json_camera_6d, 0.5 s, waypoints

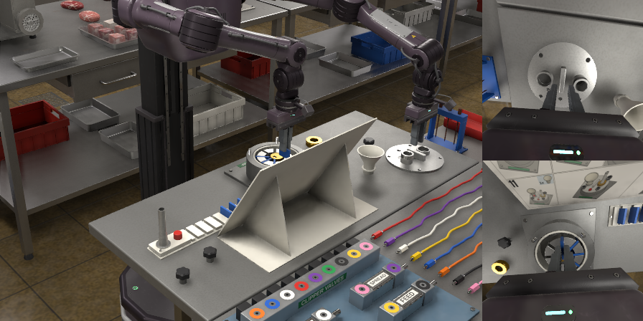R 125 -41 1920, -1 88 48, -75 31 -58, 5. L 542 -64 2075, -1 88 48, -73 32 -60, 21. Base. Camera 1013, 1 -87 -49
{"right": {"position": [0.125, -0.041, 1.920], "rotation": [0.659, 0.372, -0.654, -0.752, 0.310, -0.581], "gripper": 0.005}, "left": {"position": [0.542, -0.064, 2.075], "rotation": [0.686, 0.358, -0.634, -0.728, 0.324, -0.604], "gripper": 0.021}, "base": [0.000, 0.000, 0.000]}

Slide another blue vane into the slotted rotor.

{"right": {"position": [0.125, -0.034, 1.923], "rotation": [0.660, 0.368, -0.655, -0.752, 0.312, -0.581], "gripper": 0.000}, "left": {"position": [0.542, -0.064, 2.075], "rotation": [0.686, 0.359, -0.633, -0.728, 0.325, -0.604], "gripper": 0.021}, "base": [0.000, 0.000, 0.000]}
